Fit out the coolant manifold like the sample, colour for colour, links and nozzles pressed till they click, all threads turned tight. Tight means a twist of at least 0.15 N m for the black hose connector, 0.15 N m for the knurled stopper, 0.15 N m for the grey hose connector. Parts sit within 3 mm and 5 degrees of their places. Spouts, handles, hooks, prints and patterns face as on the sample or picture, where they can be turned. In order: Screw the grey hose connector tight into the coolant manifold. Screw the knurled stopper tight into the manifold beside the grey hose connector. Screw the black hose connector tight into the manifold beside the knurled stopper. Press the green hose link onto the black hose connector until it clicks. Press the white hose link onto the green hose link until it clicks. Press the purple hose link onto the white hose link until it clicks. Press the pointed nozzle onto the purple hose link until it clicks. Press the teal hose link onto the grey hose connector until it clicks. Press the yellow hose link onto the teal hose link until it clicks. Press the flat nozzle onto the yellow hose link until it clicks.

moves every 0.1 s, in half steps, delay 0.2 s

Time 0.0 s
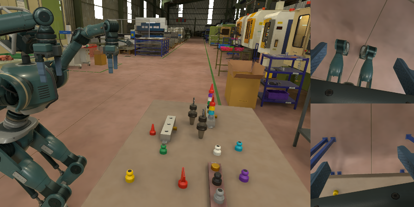C520 R402547445500600500501500600110e340513408 L447553517500600501498501400110e393512568

hold
R500496500 L500496500
R500486500e500486500 L500486500e500486500
R500474500e500472500 L500474500e500472500
R500464500e500462500 L500462500e500462500
R500454500e500458502 L500454500e500460498
R500448500e500456502 L500450500e500458498
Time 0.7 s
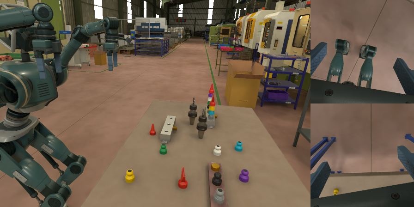C520 R402543445500600500501500600110e340510408 L447549517500600501498501400110e393509568

R500450500e500456502 L500452500e500458498
R500456500e500458500 L500456500e500458498
R500460500e500458500 L500460500e500458500
R500460500e500458500 L500460500e500458500
R500460500e500458500 L500458500e500458500
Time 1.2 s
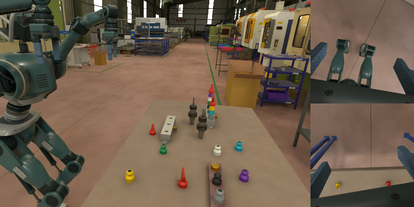C520 R402530445500600500501500600110e340498408 L447536517500600501498501400110e393498568

R500460500e500458500 L500458500e500458500
R500460500e500460498 L500460500e500460502
R500460500e500460500 L500460500e500460500
R500460500e500460500 L500462500e500460500
R500460500e500460500 L500462500e500460500
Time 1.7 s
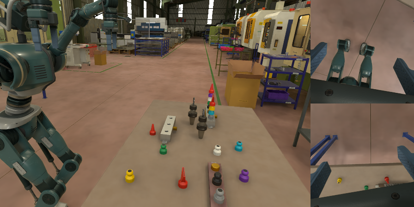C520 R402519445500600500501500600110e340487408 L447525517500600501498501400110e393487568

R500462500e500460498 L500462500e500460502
R500468500e500462496 L500466500e500460504
R500478500e500468496 L500478500e500464504
hold
R500498500 L502498500
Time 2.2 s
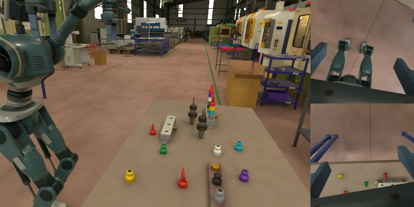C520 R402509445500600500501500600110e340476408 L447515517500600501498501400110e393476568

hold
L500498500
hold
hold
B502498501
B504495503
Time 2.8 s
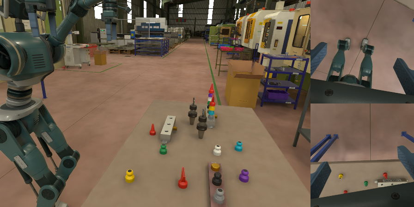C520 R402508445500600500501500600110e340474408 L447515517500600501498501400110e393474568

B508491505
B511487507
B514483510
B517479512
B520477513
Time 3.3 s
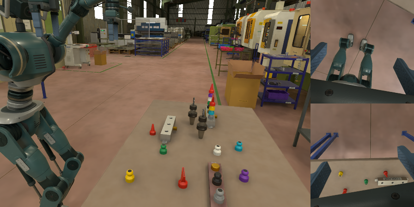C520 R407508442500600500499500600110e344474404 L451515515500600501500501400110e395473566

B522474515
B524471517
B526468518
B528467519
B530466520
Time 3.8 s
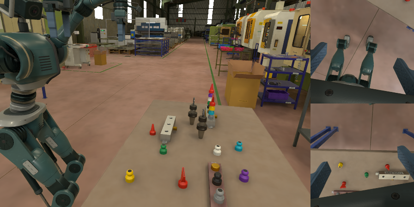C520 R422508432500600500494500600110e361474392 L462515508500600501505500400110e403474556

B532464521
B532462521
B532462522
B532462522
B532463522
